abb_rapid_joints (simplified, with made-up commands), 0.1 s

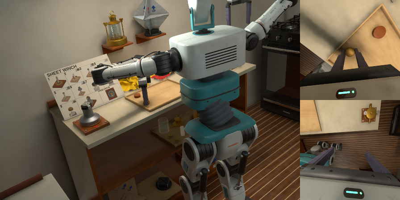R joints 7 120 23 104 -52 108 -155, 311 -402 1218, 0 0 -100, 0 -100 0, 128. L joints 76 54 -89 118 78 -85 130, 388 221 872, 0 0 -100, 91 -41 0, 39. Torso joints 381. Base. Camera -1112 752 1648, 84 -31 -44, -40 -90 -13
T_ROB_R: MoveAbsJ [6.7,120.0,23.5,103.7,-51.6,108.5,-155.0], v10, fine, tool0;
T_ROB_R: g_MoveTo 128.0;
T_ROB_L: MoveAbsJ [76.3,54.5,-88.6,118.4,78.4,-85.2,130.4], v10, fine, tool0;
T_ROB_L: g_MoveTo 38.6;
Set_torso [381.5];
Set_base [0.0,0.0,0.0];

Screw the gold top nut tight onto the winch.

T_ROB_R: MoveAbsJ [6.7,120.0,23.5,103.8,-51.6,108.5,-155.0], v10, fine, tool0;
T_ROB_L: MoveAbsJ [77.0,54.6,-88.0,118.6,79.2,-86.0,130.3], v30, fine, tool0;
T_ROB_L: g_MoveTo 28.8;
